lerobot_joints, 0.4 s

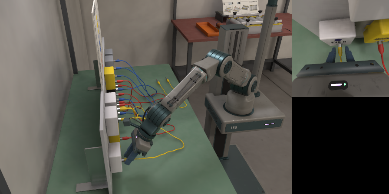R joints 50 49 -6 63 -22 41 49, 457 -642 100, 2 -55 -83, -100 -2 -1, 30. Torso joints 414. Base. Camera 1193 -646 821, -85 9 -52, 12 99 -2
{"j1.pos": 50.0, "j2.pos": 49.3, "j3.pos": -5.8, "j4.pos": 63.2, "j5.pos": -21.6, "j6.pos": 41.5, "j7.pos": 49.3, "grip.pos": 27, "t1.pos": 414.0, "forward.pos": 0.0, "left.pos": 0.0, "turn_left.pos": 0.0}

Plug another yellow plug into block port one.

{"j1.pos": 49.5, "j2.pos": 48.3, "j3.pos": -6.2, "j4.pos": 64.3, "j5.pos": -21.6, "j6.pos": 41.5, "j7.pos": 49.8, "grip.pos": 29, "t1.pos": 414.1, "forward.pos": 0.0, "left.pos": 0.0, "turn_left.pos": 0.0}
